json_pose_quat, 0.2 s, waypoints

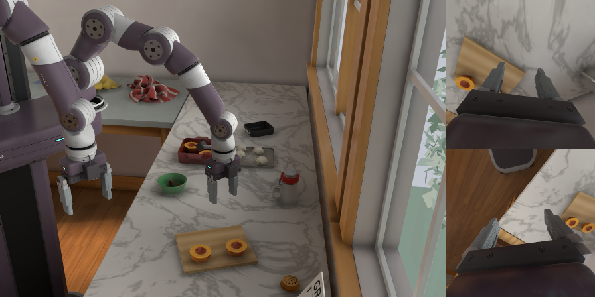R 350 22 220, 0 0 -100, 0 100 0, 94. L 419 413 105, -1 1 -100, 10 99 1, 65. Base. Camera 1293 -438 854, -64 63 -44, 69 72 1
{"right": {"position": [0.350, 0.022, 0.220], "rotation": [0.001, 0.000, -1.000, 0.001], "gripper": 0.094}, "left": {"position": [0.419, 0.413, 0.105], "rotation": [0.005, -0.051, -0.999, -0.006], "gripper": 0.065}, "base": [0.000, 0.000, 0.000]}

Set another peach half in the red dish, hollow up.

{"right": {"position": [0.349, 0.022, 0.220], "rotation": [0.001, 0.000, -1.000, 0.002]}, "left": {"position": [0.468, 0.385, 0.102], "rotation": [0.001, -0.051, -0.999, -0.005]}}
